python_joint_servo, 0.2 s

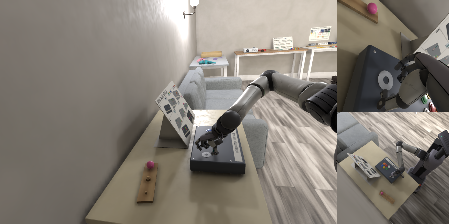R joints 144 83 19 130 44 75 -82, 415 -320 68, 0 0 -100, 74 -68 0, 30, tips 12 10 91, 13 69 91, 5 36 62, -8 34 55. Torso joints 743. Base. Camera 542 379 553, 3 -93 -37, -100 0 -9
arm.servo_j([2.510, 1.452, 0.325, 2.270, 0.768, 1.307, -1.432])
arm.gripper.move(0.030)
arm.move_thumb(0.012, 0.010, 0.091)
arm.move_index(0.013, 0.069, 0.091)
arm.move_middle(0.005, 0.036, 0.062)
arm.move_ring(-0.008, 0.034, 0.055)
torso.move(0.743)
base.move(0.000, 0.000, 0.000)

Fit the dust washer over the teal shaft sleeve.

arm.servo_j([2.459, 1.414, 0.314, 2.254, 0.739, 1.259, -1.377])
arm.move_thumb(0.012, 0.009, 0.090)
arm.move_middle(0.005, 0.037, 0.063)
